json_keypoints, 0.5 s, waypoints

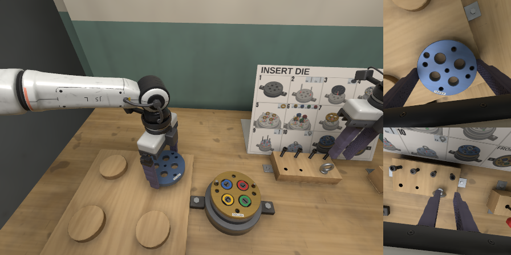R 483 -403 106, 0 0 -100, -4 -100 0, 28. L 473 96 37, 0 0 -100, 95 -30 0, 124. Base. Camera 153 3 501, 73 3 -68, 3 -100 0
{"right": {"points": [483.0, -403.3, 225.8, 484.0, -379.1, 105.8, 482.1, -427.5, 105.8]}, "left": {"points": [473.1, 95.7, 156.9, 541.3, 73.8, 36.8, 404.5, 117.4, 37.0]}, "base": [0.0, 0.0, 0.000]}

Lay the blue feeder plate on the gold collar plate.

{"right": {"points": [482.9, -403.4, 225.9, 483.9, -379.2, 105.9, 482.0, -427.5, 105.9]}, "left": {"points": [453.0, 56.1, 236.1, 512.0, 25.4, 116.0, 393.6, 87.4, 116.3]}}
